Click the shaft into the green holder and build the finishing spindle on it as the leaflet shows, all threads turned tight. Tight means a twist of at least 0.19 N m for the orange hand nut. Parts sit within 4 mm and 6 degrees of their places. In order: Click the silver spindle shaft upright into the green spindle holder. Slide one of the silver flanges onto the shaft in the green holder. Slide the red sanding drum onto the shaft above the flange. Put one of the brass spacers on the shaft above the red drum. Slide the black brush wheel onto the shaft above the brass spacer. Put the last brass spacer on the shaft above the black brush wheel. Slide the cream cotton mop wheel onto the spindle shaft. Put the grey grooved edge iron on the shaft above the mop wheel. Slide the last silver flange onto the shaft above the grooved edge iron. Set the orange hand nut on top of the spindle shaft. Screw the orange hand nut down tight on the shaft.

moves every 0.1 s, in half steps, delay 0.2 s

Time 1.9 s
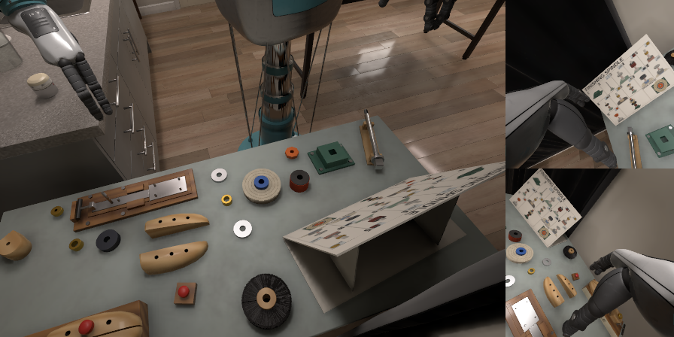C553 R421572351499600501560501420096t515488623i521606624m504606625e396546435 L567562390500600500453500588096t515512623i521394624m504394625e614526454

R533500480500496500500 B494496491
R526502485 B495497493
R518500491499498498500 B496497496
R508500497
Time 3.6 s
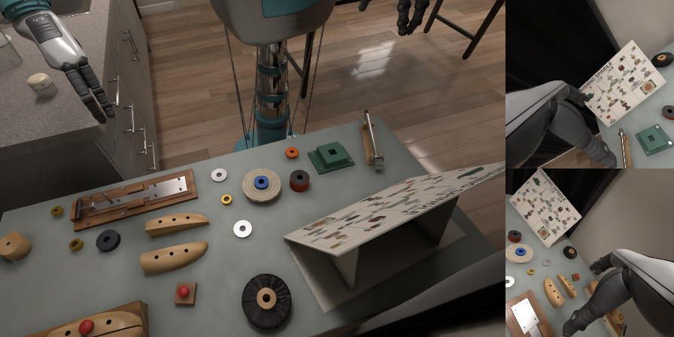C553 R422575351500600500560500420096t515488623i521606624m504606625e390544436 L558565391500600500456500590096t515512623i521394624m504394625e607531453

R500554500e512568496 L500556500e498574494
R500548500e509560495 L500550500e498564494
R500544500e506554495 L500542500e500558493
R500540500e508554494 L500542500e498558491
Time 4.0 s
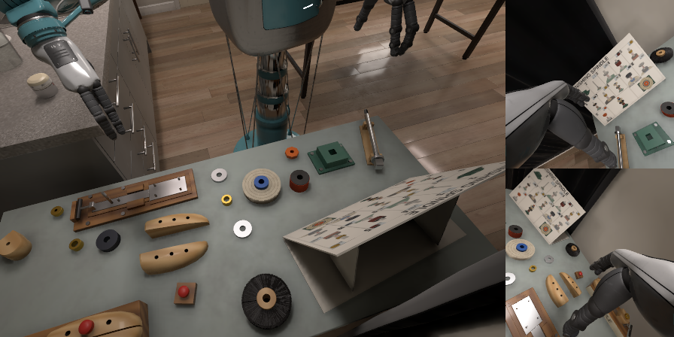C553 R422585350500600500560500420096t515488623i521606624m504606625e392557435 L558575391500600500456500590096t515512623i521394624m504394625e607545451

R500542500e508554494 L500544500e498558491
R500540500e508552494 L500540500e498554491
R499538498e507550492 L500538500e498552491
R500540500501500502500e508550494 L500540500e498554491
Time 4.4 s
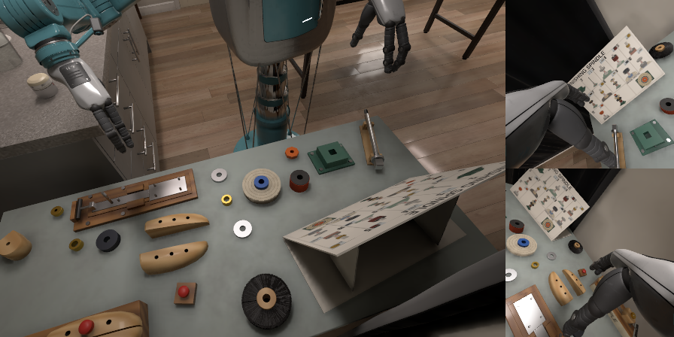C553 R422595350500600500560500420096t515488623i521606624m504606625e393569434 L558584391500600500456500590096t515512623i521394624m504394625e607558450

R502542499e508550494 L500542500e498554491
R502540499e506550495 L500540500503500500500e500552490
R500540500e506552495 L500540500e499554488
R500542500e508554497 L500542500500500500500e499558488
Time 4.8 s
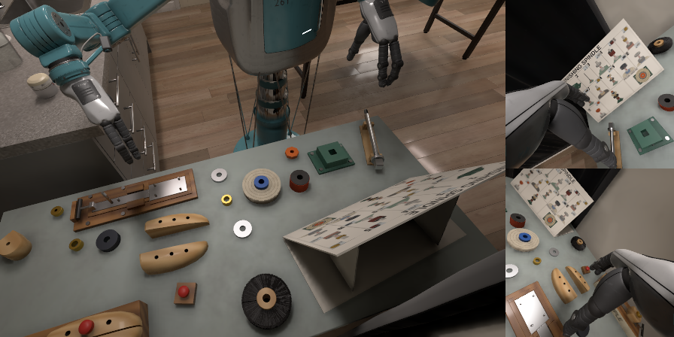C553 R422603350500600501560501420096t515488623i521606624m504606625e395580433 L558593391500600500456500590096t515512623i521394624m504394625e606569448

R500544500e509554495 L500544500e499558488
R500542500e509554495 L499542498e500552487
R500542500e509554495 L500542500e503546488
R500540500e508552494 L500540500e507538487
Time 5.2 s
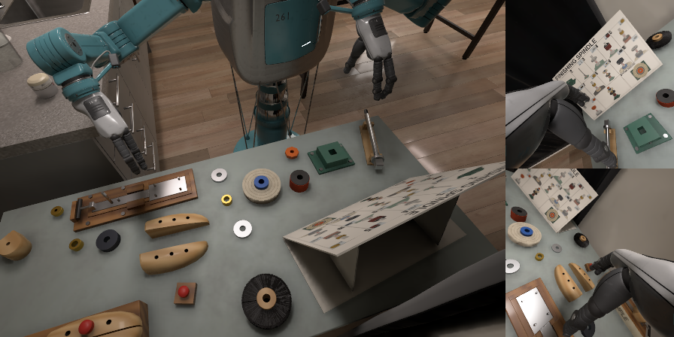C553 R422612350500600500560501420096t515488623i521606624m504606625e397592432 L558602391500600501456499590096t515512623i521394624m504394625e606581446

R500540500e508554494 L500540500e510532487
R500540500e509554495 L500540500e512530486
R500542500e509554495 L500540500e512528486
R498536501e508552494 L500536500e511526484
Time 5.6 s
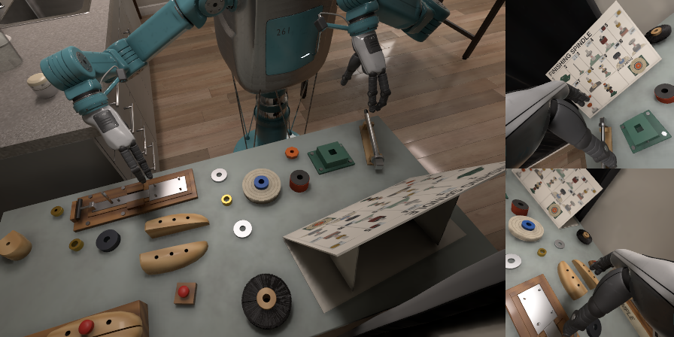C553 R422621350500600500560500420096t515488623i521606624m504606625e398603431 L558611391500600500456499590096t515512623i521394624m504394625e607590443

R498528501e508548491 L500528500e509524483
R500518500499500498500e507536492 L500516503e506514488
Re505518496
hold
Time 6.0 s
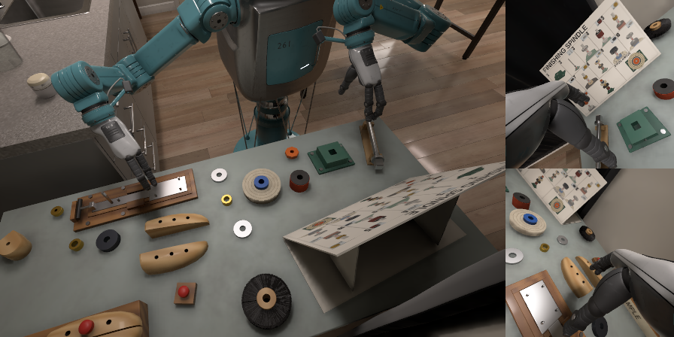C553 R422628350500600500560500420096t515488623i521606624m504606625e400614429 L558618391500600501456499590096t515512623i521394624m504394625e610595439

L500502500500500500500
hold
hold
hold
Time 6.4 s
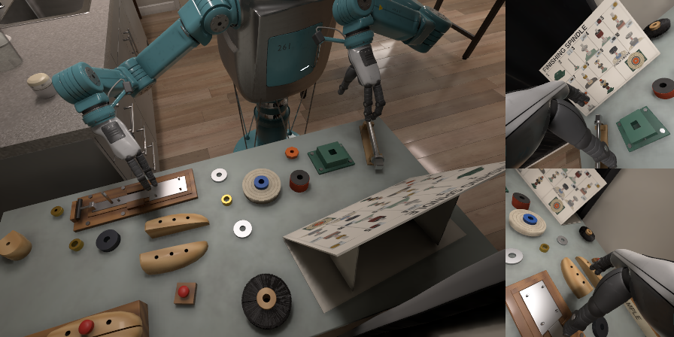C553 R422628350501600500560499420096t515488623i521606624m504606625e401616429 L558618391500600500456500590096t515512623i521394624m504394625e610596439

hold
Li501500500m501500500
Li502500500
Li502500500m502500500
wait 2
Li501500500
hold
Lt500498501i500505501m500502500
L503504500500506500500t500493501i500511501m500508500e511496504
L506508501499514498500t500488501i500514501m500512500e524490512
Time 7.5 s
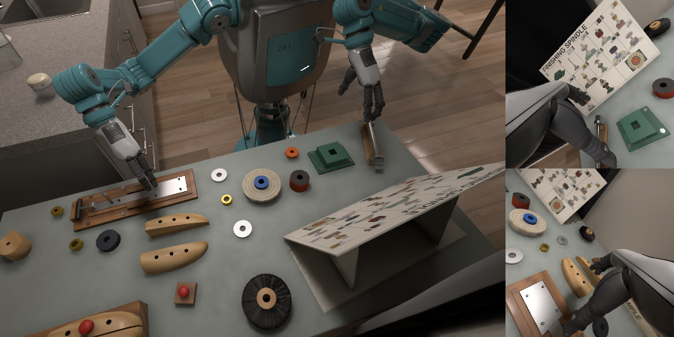C553 R422628350501600500560500420096t515488623i521606624m504606625e401616429 L558618391500600500456500590096t515512623i524395624m506394625e610596439

L511512501499526498500t500487501i500512500m500512500e540480522
L514516502500534500500i500511500m500512500e552472531
L515520503501538502500t500495499i500511500m500512500e551484537
L517520502501538502500t500497498i500511500m500512500
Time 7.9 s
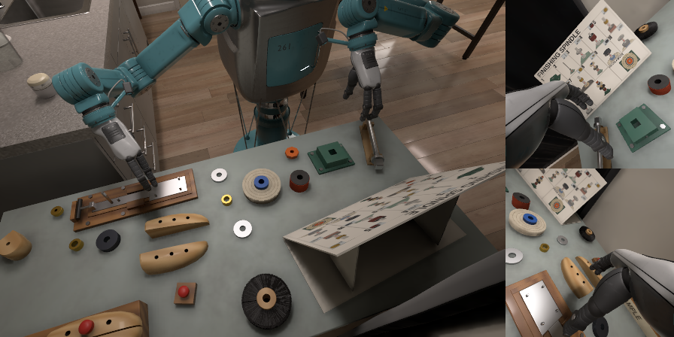C553 R422628350501600500560499420096t515488623i521606624m504606625e401616429 L559620391501600500469500595075t515499626i524411626m506407625e615594441

L517520502500538500500t500492499i500511500m500512500
L517520502500538500500t500490500i500510500m500512500
L517518502498538501500t500489500i500505500m500507500e530524535
L517518502500538503500t500489500i500504500m500505500
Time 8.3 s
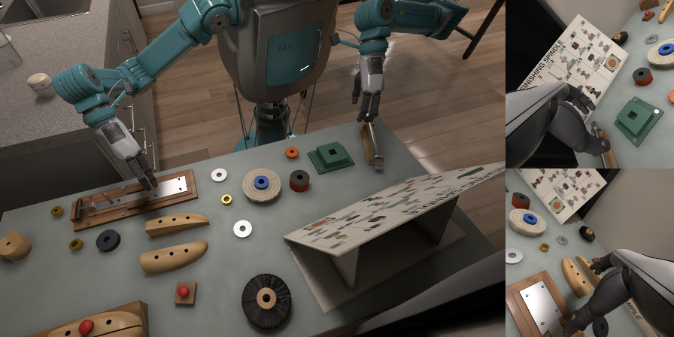C553 R422628350501600500560500420096t515488623i521606624m504606625e401616429 L563624392501600500497500600054t515492624i524424626m506422625e624593449

L517518502501538502500t500494500i500501500m500501500
L516518501500538500500t500494499i500505499m500505499
R498500501 L514520502500538500500t500499500i500501500m500502500
L515520503500538500500t500498500i500501500m500501500
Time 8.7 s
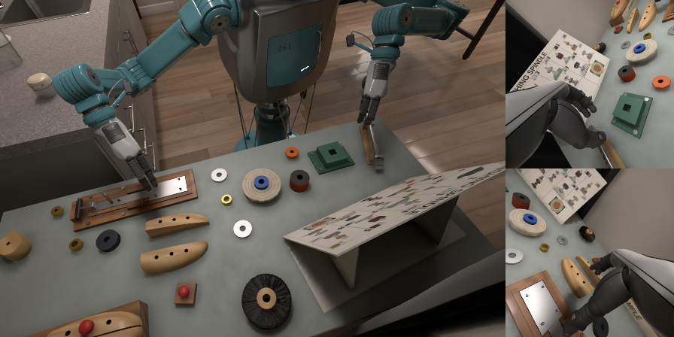C553 R422628350501600500560500420096t515488623i521606624m504606625e401616429 L566628392500600500525500597037t515481624i524429626m506428625e630597456

L517520502500538500500t501487498i499505499m500505499
L517520502500538500500t500499500i500499500m500499500
L517520502500538500500t499500500m500499500
L517518502500538500500t499504501
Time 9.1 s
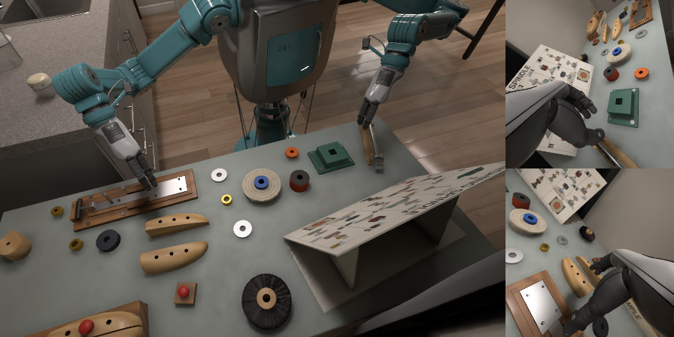C553 R422628351501600500560500420096t515488623i521606624m504606625e401617429 L569632393500600500551500586025t516473624i523433625m506432625e633599461

L517518502500538500500
L516520501500538500500
L516520501500538500500
L514520502500540500500
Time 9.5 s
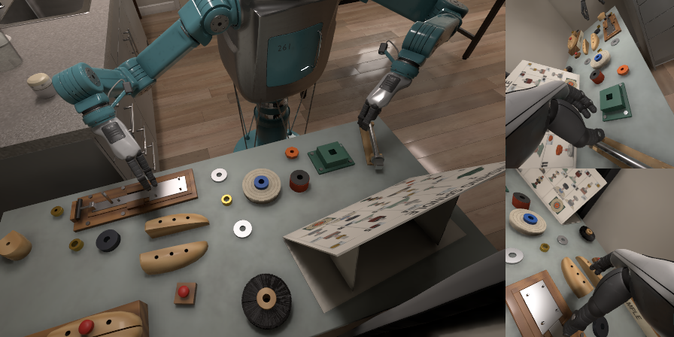C553 R422628351501600500560500420096t515488623i521606624m504606625e401617429 L573636393500600500573500568031t515477624i524430625m506430625e635600464

L515518503500540500500
L515518503500538500500
L517520502499538498500
L517520502499538498500
